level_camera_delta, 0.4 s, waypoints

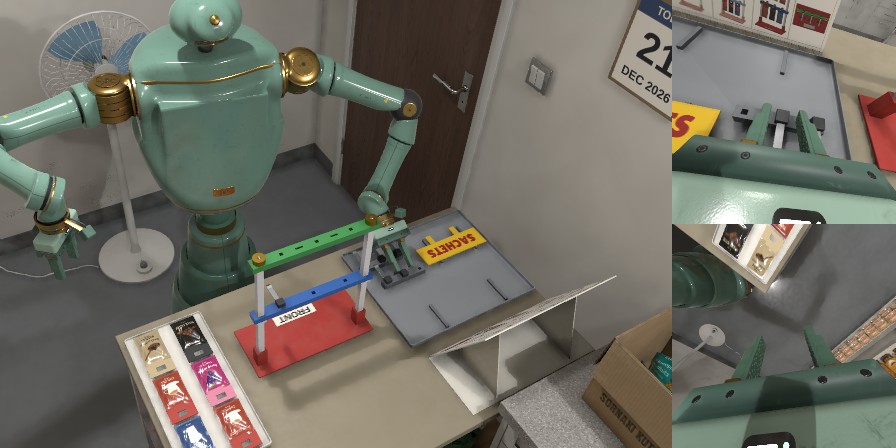R -516 1191 1043, 0 100 -1, -16 0 -99, 55. L 290 1492 1356, 44 51 -74, -86 -1 -51, 36. Base. Camera 1543, 5 70 71, 100 -7 0

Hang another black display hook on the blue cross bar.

R500501500501500500500 L504512494500500500500 B500500500
